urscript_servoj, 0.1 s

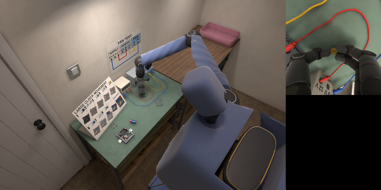R joints 97 46 -121 99 -64 1 -4, 761 -350 17, 1 0 -100, -82 57 -1, 11, tips 0 -18 159, 15 15 160, -15 15 160. Torso joints 729. Base. Camera 2 434 1233, 44 -48 -76, -74 -68 -1
servoj([1.6983, 0.8000, -2.1147, 1.7194, -1.1124, 0.0095, -0.0678])
rq_move(236)
set_thumb([0.000, -0.018, 0.159])
set_index([0.015, 0.015, 0.160])
set_middle([-0.015, 0.015, 0.160])
set_torso([0.729])
set_base([0.000, 0.000, 0.0000])

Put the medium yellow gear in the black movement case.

servoj([1.7058, 0.8005, -2.1142, 1.7216, -1.1193, 0.0153, -0.0666])
rq_move(243)
set_thumb([0.000, -0.016, 0.157])
set_index([0.015, 0.013, 0.159])
set_middle([-0.015, 0.014, 0.159])
set_torso([0.731])
